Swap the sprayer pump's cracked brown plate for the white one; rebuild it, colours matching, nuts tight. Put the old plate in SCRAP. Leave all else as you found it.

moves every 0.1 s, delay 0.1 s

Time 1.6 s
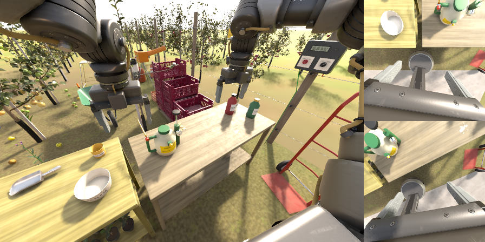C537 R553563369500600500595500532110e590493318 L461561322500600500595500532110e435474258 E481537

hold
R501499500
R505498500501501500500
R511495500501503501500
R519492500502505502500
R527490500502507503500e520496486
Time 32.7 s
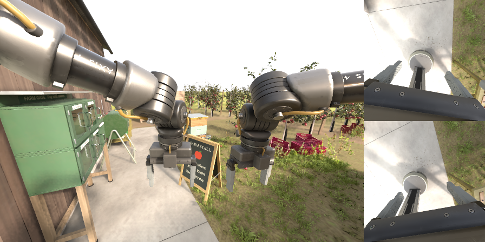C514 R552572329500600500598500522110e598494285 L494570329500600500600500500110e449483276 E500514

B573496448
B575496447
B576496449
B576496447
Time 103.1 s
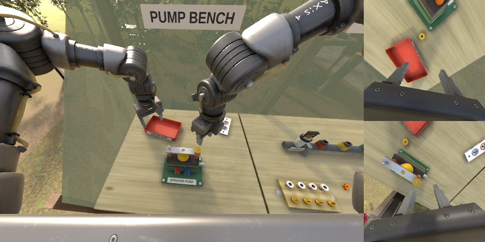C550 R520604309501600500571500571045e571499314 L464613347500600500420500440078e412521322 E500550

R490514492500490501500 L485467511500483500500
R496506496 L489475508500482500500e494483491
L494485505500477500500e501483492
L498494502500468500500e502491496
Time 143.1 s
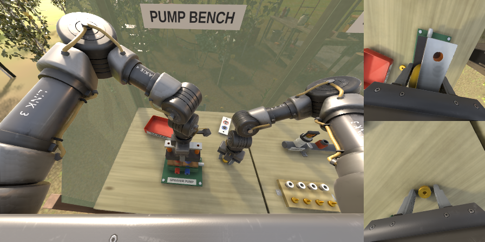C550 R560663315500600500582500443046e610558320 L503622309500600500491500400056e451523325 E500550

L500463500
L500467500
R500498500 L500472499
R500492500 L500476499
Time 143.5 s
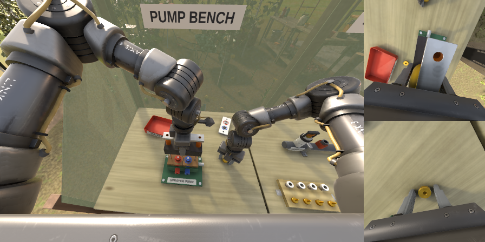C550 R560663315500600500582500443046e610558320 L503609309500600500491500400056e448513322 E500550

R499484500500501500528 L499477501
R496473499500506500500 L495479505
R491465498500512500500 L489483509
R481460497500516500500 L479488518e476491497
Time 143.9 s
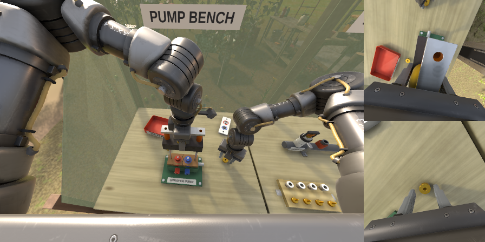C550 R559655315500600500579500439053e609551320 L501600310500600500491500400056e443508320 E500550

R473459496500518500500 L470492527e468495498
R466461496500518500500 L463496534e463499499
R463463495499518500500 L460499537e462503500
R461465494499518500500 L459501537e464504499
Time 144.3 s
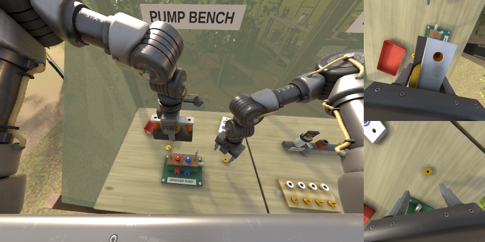C550 R548638314499600500561500421074e598538324 L489598322500600500491500400056e429508319 E500550

R461467494500518500500 L460503536e466505498
R460469494500518500500 L461503536e470506497
R458470494500518500500 L461503536e473506497
R458471494500518500500 L463503534e478506497
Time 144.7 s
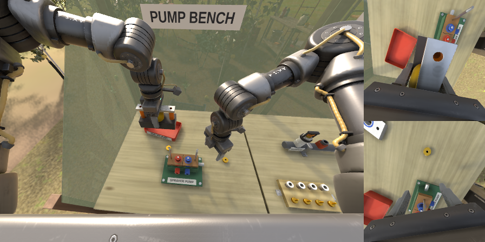C550 R531625311500600500539500408074e581526326 L472600337500600499491499400056e416511319 E500550

R458471494500517500500 L467503530e482506498
R461473494500517500500 L475502524e488504498
R466477494500518500500 L483500517e493502499
R474482495500518501500 L492499508e497500499
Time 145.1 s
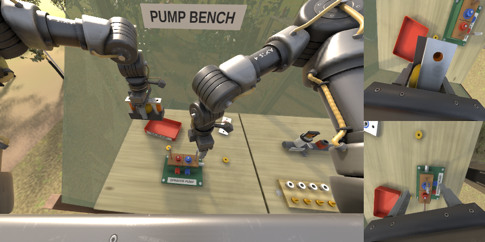C550 R515613309500600500515500401074e567517324 L460601349500600499491499400056e410513318 E500550

R482487497500520501500 L498498502e499499499
R491494498500533501500 Le500499500
R497498500500547500500 L501498500
R500500500500554500500
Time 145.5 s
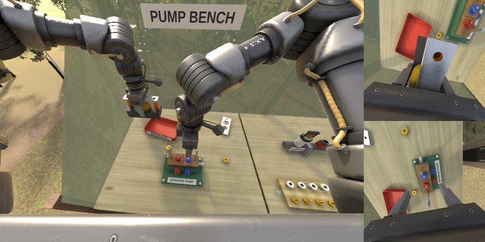C550 R508609308500600500476500403074e562515323 L458602350500600500491500400056e410513318 E500550

R500500500500555500500e501501500
R501500499500556500500
R501500499500555500500
R501500499500556500500
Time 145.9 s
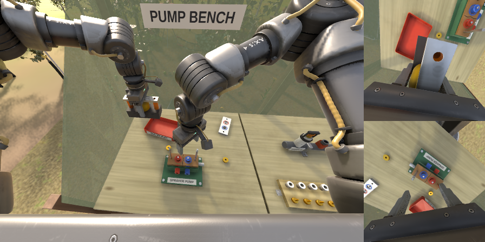C550 R508609308500600500414500449074e563516323 L458602350500600500491500400056e410513318 E500550

R500500500500556500500
R500499500500556500500e499500500
R500499500500555500500
R500500499501555500500
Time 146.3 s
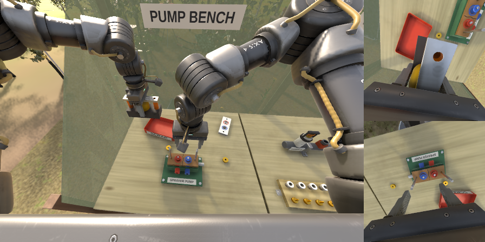C550 R508609308500600500403500526074e563517324 L458602350500600500491500400056e409513318 E500550

R500500499500556500500e497495497
R500500499500556500500e497488495
R501499500500556500500
R501500499500555500500
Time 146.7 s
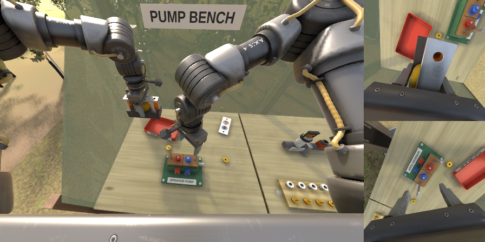C550 R508609308500600501451500587074e562515323 L458602350500600500491500400056e409513318 E500550

R500500499500552500500
R500500500500534500500
hold
hold
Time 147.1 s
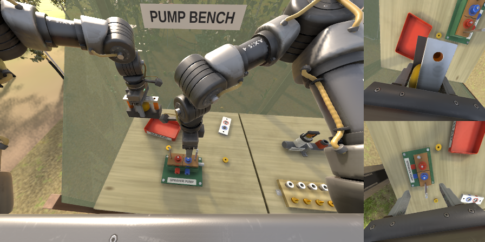C550 R508609308500600500508500600074e562516323 L458602350500600500491500400056e409513318 E500550

hold
hold
hold
L501498499
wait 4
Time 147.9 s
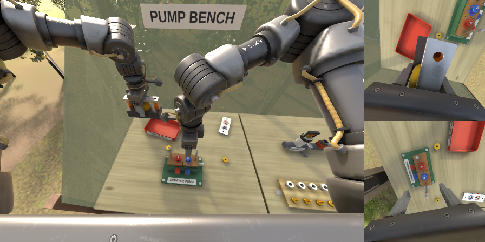C550 R508609308500600500508500600074e562516323 L459602350500600500491500400056e410513318 E500550

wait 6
R495506499e494502501
R491513500e489508503
R489524500e484517505
R489532500499501500500
R493539500
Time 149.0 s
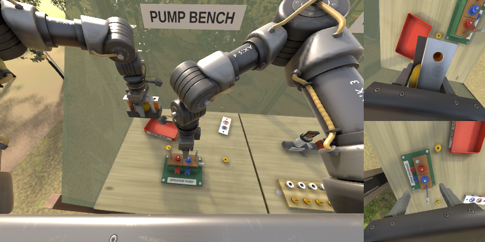C550 R504616309500600500508500600074e556523325 L459602350500600500491500400056e410513318 E500550

R498542500
R501543499
R501541499
R500536499
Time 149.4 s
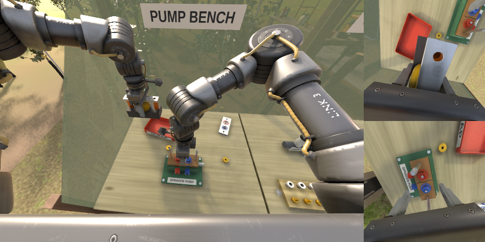C550 R503631309500600499509501600074e554534328 L459602350500600500491500400056e410513318 E500550

R500531500e494522502
R500522500e496515501 L500498499
R501513500
R501506499
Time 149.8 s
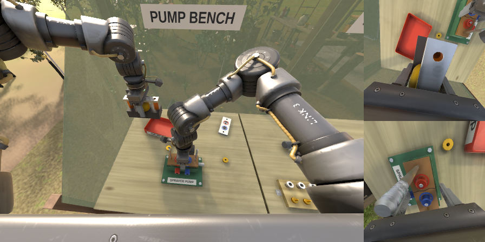C550 R503645309500600499509501600074e552545329 L459602350500600500491500400056e410513318 E500550

hold
R500500499
hold
hold
hold
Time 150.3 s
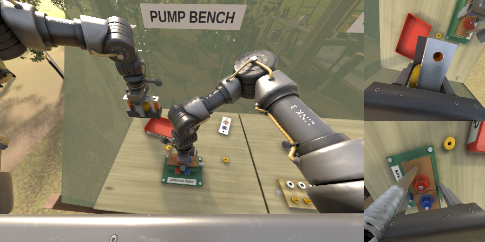C550 R503646309500600499509500600074e552546329 L459602350500600500491500400056e410513318 E500550

R500499500500500500460
R500499500500500500460
R500500500501500500460
R500500499501500500460
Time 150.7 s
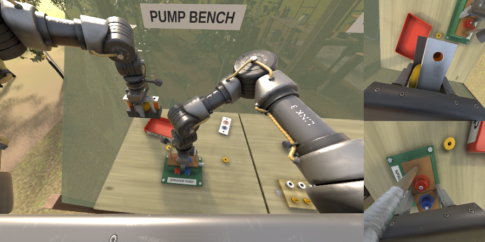C550 R503646309500600499509500600056e551546329 L459602350500600500491500400056e410513318 E500550

R500499499500500500490
R500491499500500500490
R500481500500500500490
R500470500
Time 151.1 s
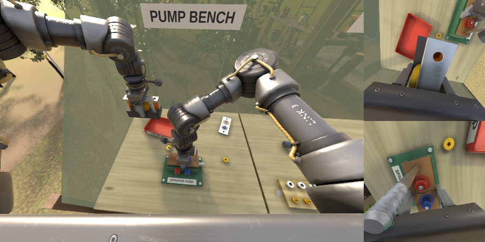C550 R503642309500600500509500600056e552543329 L459602350500600500491500400056e410513318 E500550

R501462499
R501457499
R500458499
R500460499e506466492
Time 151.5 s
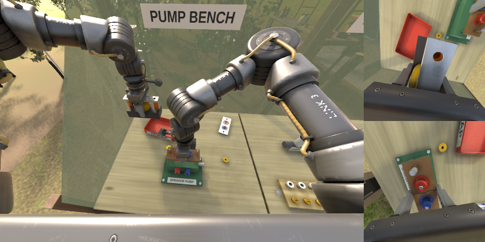C550 R503626309500600500509500600056e555530327 L459602350500600500491500400056e410513318 E500550

R500460500e507466491
R500466499e507473492
R500472499e505479493
R500476500e505482494
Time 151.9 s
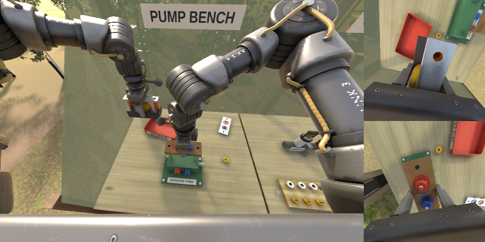C550 R503612309500600500509500600056e557518324 L459602350500600500491500400056e410513318 E500550

R500476500e506483494
R501476502500499500500e507482493
R503477504500498500500e509484493
R508485512500497500500e514490496
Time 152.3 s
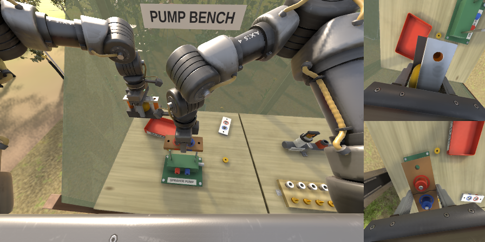C550 R504604309500600500508500600056e559513322 L459602350500600500491500400056e410513318 E500550

R514496521500497500500e518499500
R518513529500497500500e519511506
R520529532500497500500e517522510
R519541530501496500500e513529512
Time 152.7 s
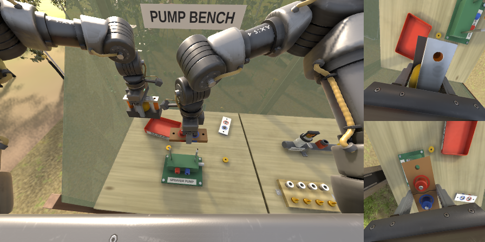C550 R509605319500600499504501600056e566513322 L459601350500600500491500400056e410513318 E500550

R517546527501496500500
R514549522501496500500
R512550519500497500500
R511552517500497500500
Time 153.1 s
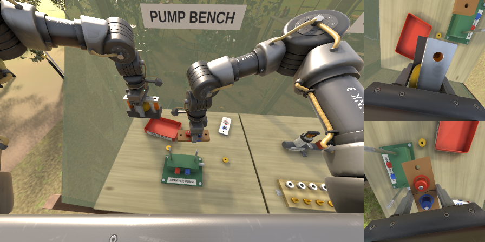C550 R516627330501600499498501600056e571531328 L459602350500600500491500400056e410513318 E500550

R510553516501496501500e503539507
R508554513501496501500e499538505
R506552510501496500500e498537504
R504546506501497500500e496535502
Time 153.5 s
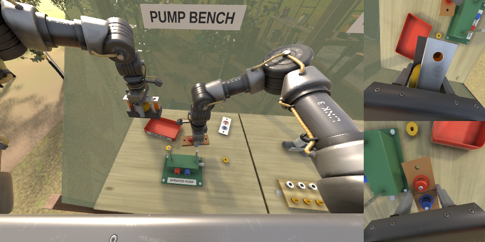C550 R520649336500600499492501600056e571547330 L459602350500600500491500400056e409513318 E500550

R502538503501497500500e495528501
R501527501e496520500
R500517500e497514500
R500507499e499507500
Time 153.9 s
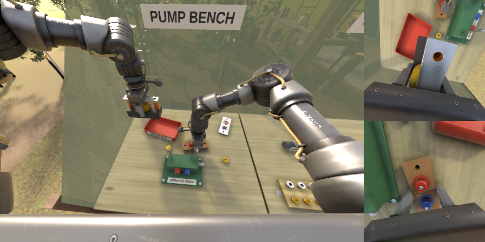C550 R521662337500600500490500599056e570556330 L459602350500600500491500400056e410513318 E500550

R500502499e500502500
Re500500500
hold
hold
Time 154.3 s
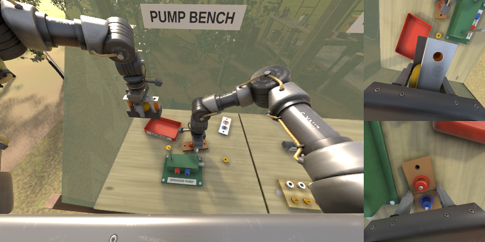C550 R521662337500600500490500599056e569557331 L459602350500600500491500400056e410513318 E500550

R500501499500500500518
hold
hold
hold
hold
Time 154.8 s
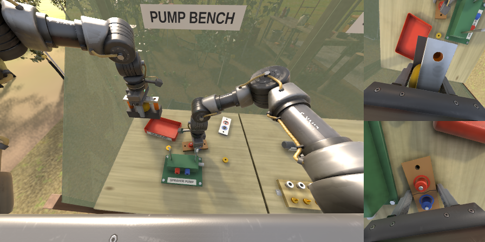C550 R521663337501600500489500599074e569557330 L459602350500600500491500400056e410513318 E500550

R500499500
R498496500
R495491499
R491485498
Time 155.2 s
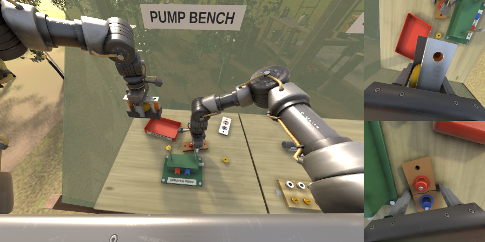C550 R520661337500600500490500599074e569556331 L459602350500600500491500400056e409513318 E500550

R488480498
R488479498500500500468
R490482499
R493488499
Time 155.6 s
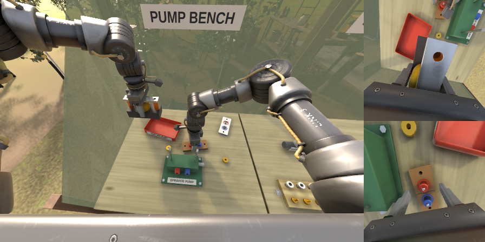C550 R515654337500600500490500599060e566551331 L459602350500600500491500400056e410513318 E500550

hold
hold
hold
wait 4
R500507499
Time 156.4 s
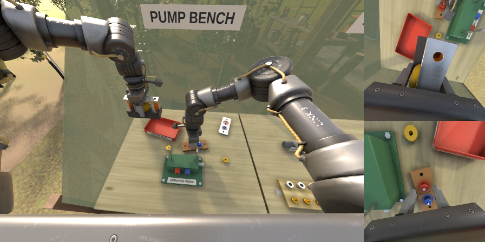C550 R514652337500600500490500599042e565550331 L459602350500600500491500400056e410513318 E500550

R501514499500500501500e499507500
R501515499e499509501
R501512500
R500507499
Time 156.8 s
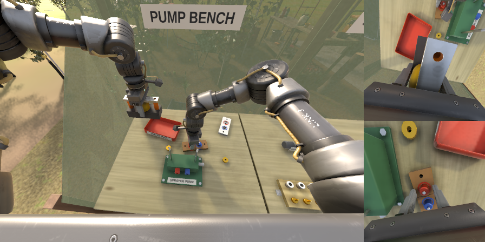C550 R515658337500600500490500599042e565554331 L459602350500600500491500400056e410513318 E500550

hold
hold
R500499500500499500460
R500499500500499500460
R500500500500500500460
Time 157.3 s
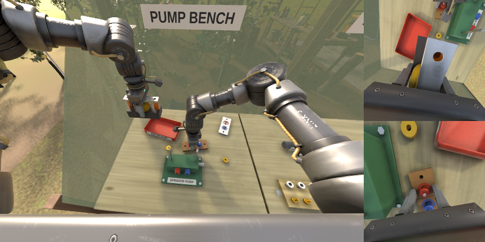C550 R514658337500600500489500599042e565554331 L459602350500600500491500400056e410513318 E500550

R500500500500500500460
hold
hold
R501498499
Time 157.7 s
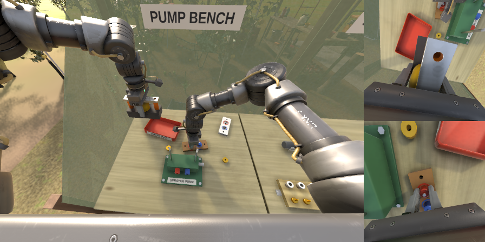C550 R514659337500600500489500599022e565554331 L459602350500600500491500400056e410513318 E500550

R501492499
R500484500
R500479500
R501476500500498500500
